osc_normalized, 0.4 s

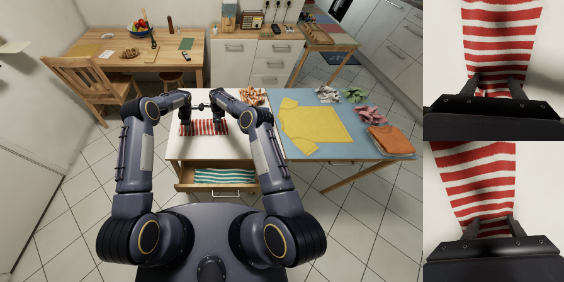R 666 -31 836, 3 0 -100, 100 0 3, 61. L 650 139 836, 2 0 -100, -100 1 -2, 64. Base. Head 0 56. Camera 45 0 1572, 56 0 -83, 0 -100 0

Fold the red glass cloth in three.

[0.045, -0.002, 0.020, 0.000, 0.000, 0.000, -0.13, 0.045, -0.002, 0.019, 0.001, -0.006, -0.001, -0.20, 0.000, 0.000, 0.000, 0.000, 0.000]
